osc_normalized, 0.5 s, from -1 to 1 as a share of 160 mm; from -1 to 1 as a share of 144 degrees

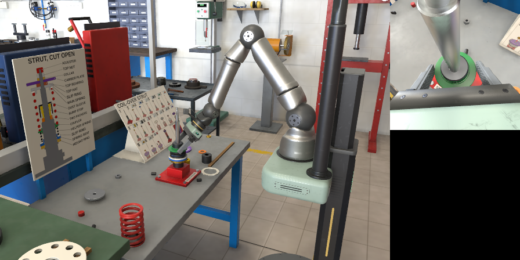R 549 95 870, 54 46 -71, 66 -76 0, 86. Base. Camera -172 1387 1483, 41 -84 -34, -90 -44 -1

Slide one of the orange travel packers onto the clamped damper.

[-0.101, -0.088, 0.018, -0.001, 0.001, -0.002, -0.78, 0.000, 0.000, 0.000]
